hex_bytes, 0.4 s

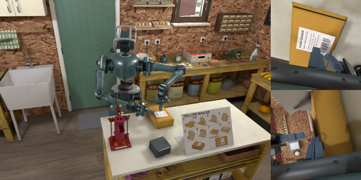R 189 1003 1362, 97 18 -13, -19 98 -8, 0. L 246 964 1351, 0 100 0, -94 0 -35, 0. Base. Camera 1090, 2 50 87, 100 -3 0

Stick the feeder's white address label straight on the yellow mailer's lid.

800800800800800800FFF7FC7078A2800800800FFF800800800
